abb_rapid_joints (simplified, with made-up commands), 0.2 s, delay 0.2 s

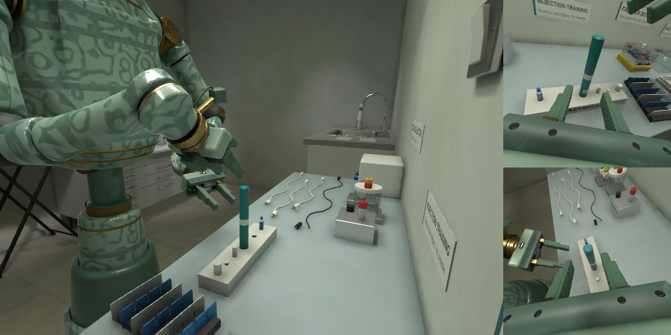R joints 22 10 -17 92 92 -101 150, 456 -52 233, 10 76 -64, 99 -11 1, 45. L joints 25 29 -89 96 -38 -62 -63, 387 38 120, 87 -36 -34, -39 -92 -1, 45. Torso joints 500. Base. Camera 729 -513 365, -42 88 -23, 90 43 1
T_ROB_R: MoveAbsJ [22.1,10.1,-16.5,91.8,91.6,-101.4,150.4], v10, fine, tool0;
T_ROB_R: g_MoveTo 44.9;
T_ROB_L: MoveAbsJ [25.0,28.8,-88.7,95.6,-37.7,-61.8,-62.6], v10, fine, tool0;
T_ROB_L: g_MoveTo 45.4;
Set_torso [500.0];
Set_base [0.0,0.0,0.0];

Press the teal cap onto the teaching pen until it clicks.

Stop;
